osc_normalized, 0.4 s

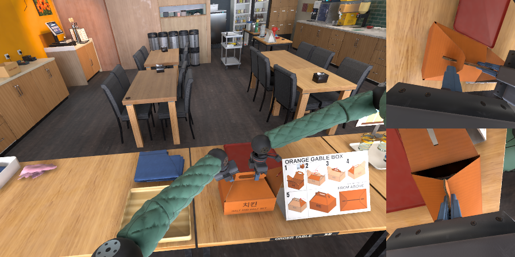R 515 -529 156, 0 0 -100, -63 78 0, 4. L 604 -425 188, -13 -44 -89, -70 -60 39, 0. Base. Camera 327 205 930, 51 -66 -55, -81 -58 -6

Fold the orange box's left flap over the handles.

[-0.004, 0.003, 0.004, 0.003, 0.002, 0.001, 0.57, 0.000, 0.000, 0.000, 0.000, 0.000, 0.000, 1.00, 0.000, 0.000, 0.000]
